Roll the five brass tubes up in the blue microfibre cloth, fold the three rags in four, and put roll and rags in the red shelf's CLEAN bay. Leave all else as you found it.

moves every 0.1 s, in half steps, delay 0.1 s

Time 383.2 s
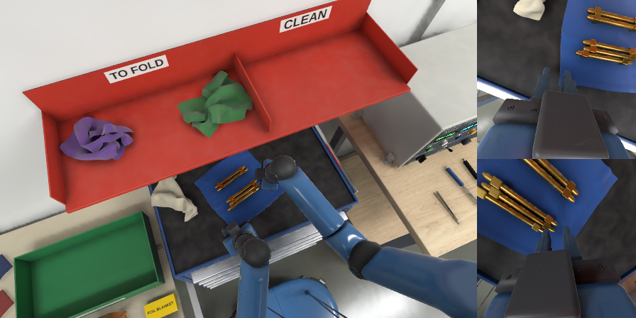C564 R518741345477594524513478597026e583698271 L490741301465582545579500562026e504704196

R532500493501532514500 L507502507
R530502493501530514500 L507502507
R525502492499530514500 L509502507498498498500
R523504492497530516500 L511502509
R521506490498528518500 L513504511
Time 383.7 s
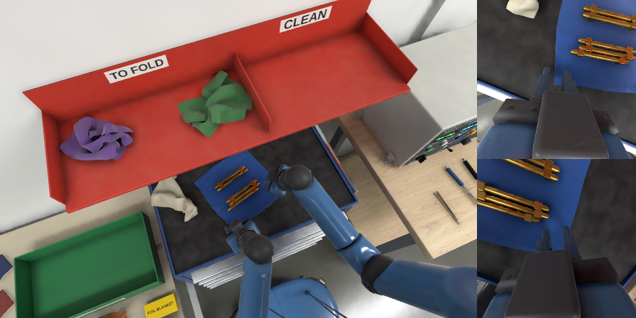C564 R526742343474591532544482588026e592702263 L492742303465583544578500562026e505704199

R517504488498528518500 L513504511498500498500
R517504488497528516500 L511504511498498498500
R519506488497528516500 L511504511498498498500
R517506490498528518500 L511504511
R515506491497526516500 L511506509498500498500
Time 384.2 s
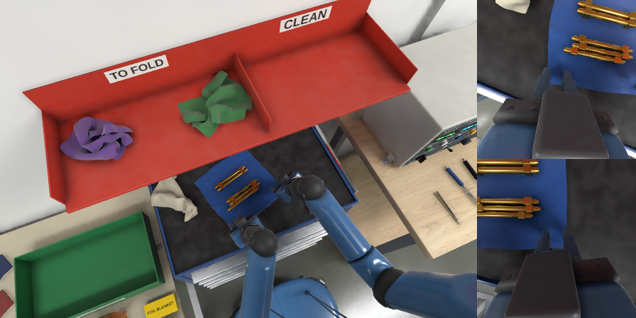C564 R532743340468587538568493573026e598703255 L496743306466584542578500563026e505704203

R509510493499516510500 L507510505
R504512498 L502512502
R502512500 L500510500
R500508500 L500508500
hold
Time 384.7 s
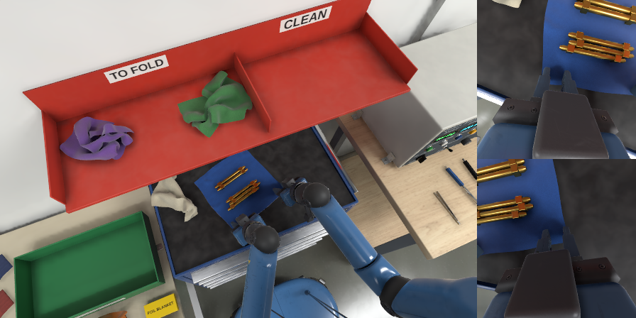C564 R534746338466585541577500563026e602704251 L497746308466585541578500563026e505704205

hold
hold
R500502500 L498502500
R498506502 L498504502
R498508502 L498504502
R498510502 L498506502
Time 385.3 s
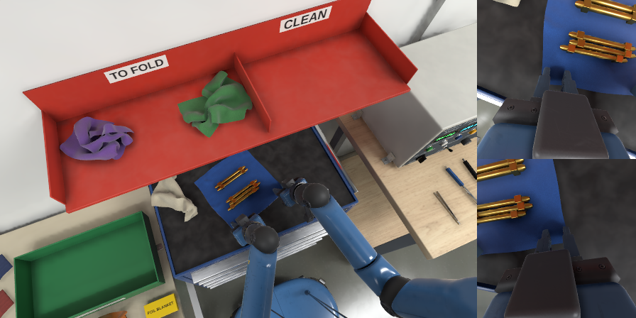C564 R534746338466585541577500564026e602704251 L497747308466585541578500563026e505704205

R498510504
R498510502 L496506502
hold
R498510502 L498506502
hold
R496510502500500498497 L498506504500500500497
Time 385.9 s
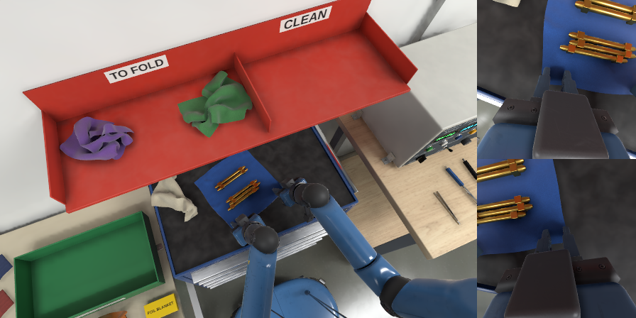C564 R534747339466584541577500564026e601704251 L497747308466584542578500563026e505704205

R496510500 L501506506
R494510499 L503506506
R494512499498500500500 L505506506
R496512498498500500497 L505508506498500500497
R496512496 L503508506498500500497
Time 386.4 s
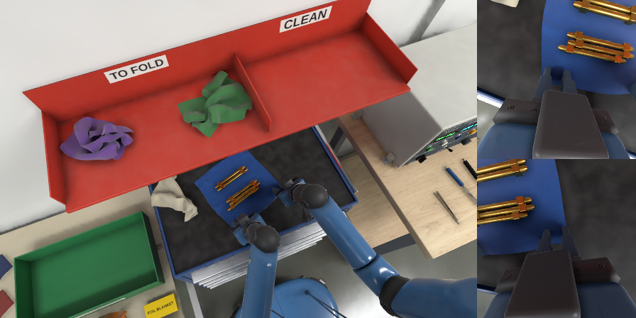C564 R533747338466584542577500564023e601704251 L498747309466584542578500563023e505704206

R496512496498500498497 L503508506500500498497
R494512497 L503508506500500498497
R494512497498500498497 L503508506500500500497
L500508504498500500497
R500512500498500500497 L500508502498500500497
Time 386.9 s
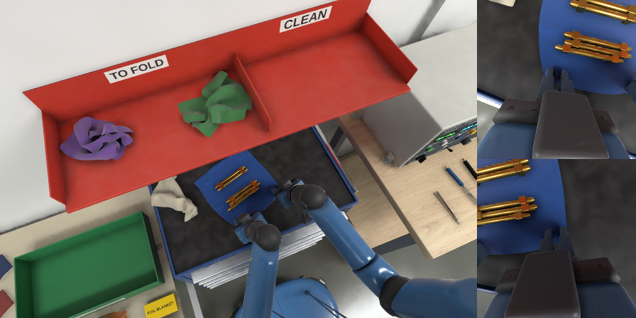C564 R532747338466584542577499563015e601704251 L499747310466584542578500563016e505704207

R500512500 L498508502500500498497
R500512500498500498497 L498508502500500498497
L498508500498500500497
R500512500498500500497
L500508502498500500497
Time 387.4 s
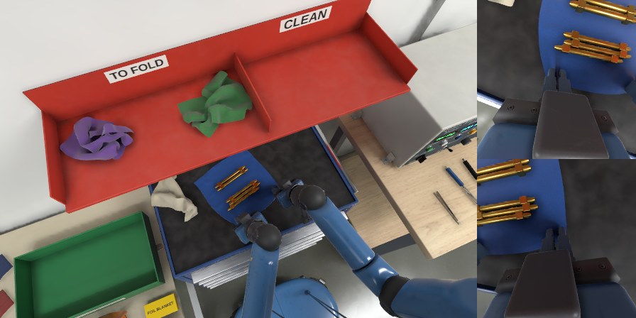C564 R531747337466584542577499563011e601704251 L499747310466584542578500563008e506704207

R500512500498500498497
L498508500
hold
R500508500 L498502502498500498497
R500498500496500498497 L496494502
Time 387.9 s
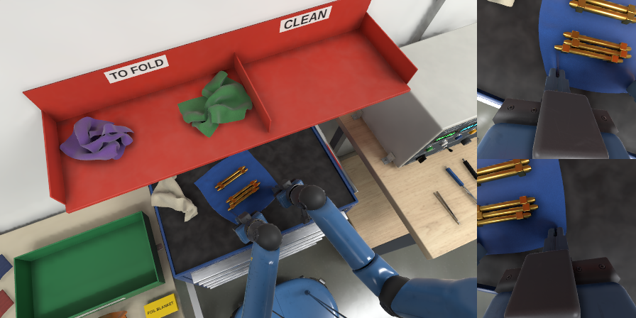C564 R531747337466584542577500563004e601704251 L499747310466584542578500563004e506704207

R496490502494500497500 L492486505496500496500
R494482505493500495500 L493480509495500494504
R492480505493500495504 L491480509493498495500
R491484507491500493500 L491482509491498495500
R489486511489500491500 L491484513489500493500
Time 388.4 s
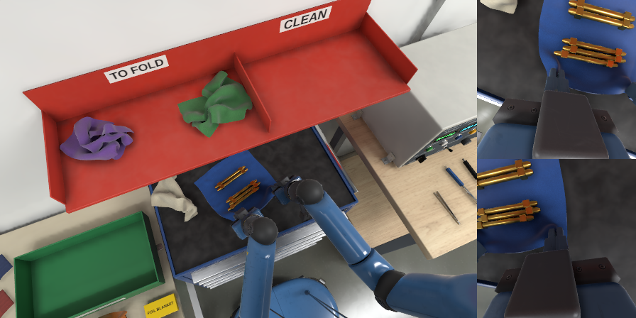C564 R530743338469587538577500563003e598703254 L497743311469587538577500563004e506704211

R489488513489500493500 L489488513489500493500
R489490515491500493500 L487490515489500493500
R489490515491500491500 L487492515489500491500
R487490515489500491500 L487492515491500491500
R487494515489500493500 L487494515491500493500
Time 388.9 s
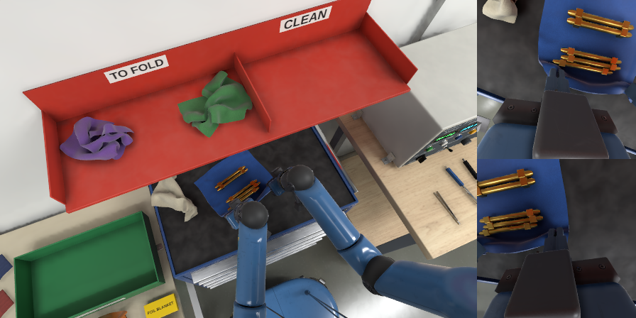C564 R527740342476593529577500563004e591701264 L494740315476593529577500563004e506703220

R487496515489500493500 L487496515489500493500
R487496517491500493500 L487496515489500493500
R487498517491500493500 L487498517491500493500
R487500515491500493500 L487500517491500493500
R485500515491500493500 L485502515491500493500
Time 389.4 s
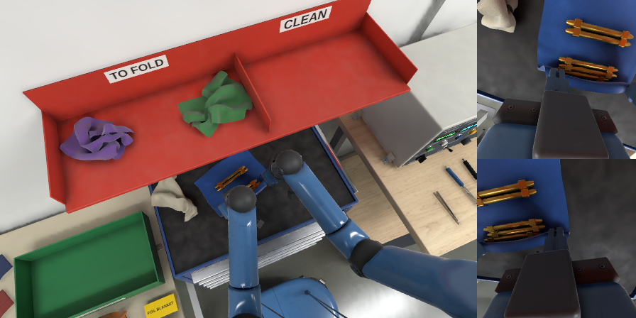C564 R524739346483597520577500563004e583697273 L490739320483596520578500563004e504701230

R485502515491500493500 L485502515493500493500
R487504515493500495500 L487502515493500495500
R491504511496500496500 L491504511494500497500
R495502507498500496500 L495502507
R498500502498500498500 L498500502500500498500
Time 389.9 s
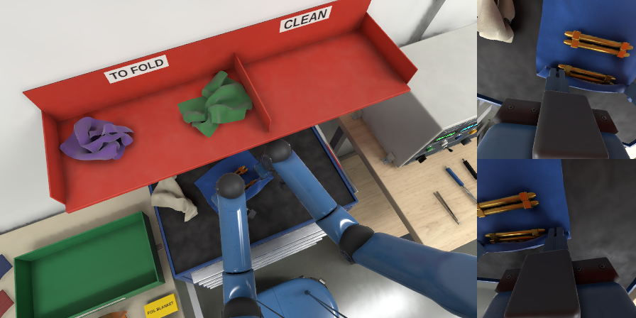C564 R520740351489599513577500563004e576692281 L487740324489598513578501563004e502698238

hold
hold
hold
R498500502 L498502502
R495502507 L497504506
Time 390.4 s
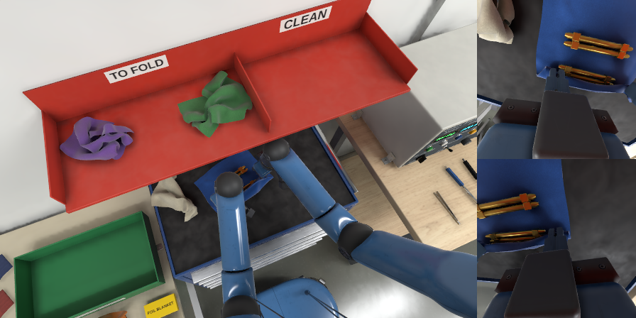C564 R520740351490599512577500563004e576691282 L487740324489599513578500563004e501698239

R493502509 L495504509498498500500
R495502507 L495504507
hold
hold
R500498500
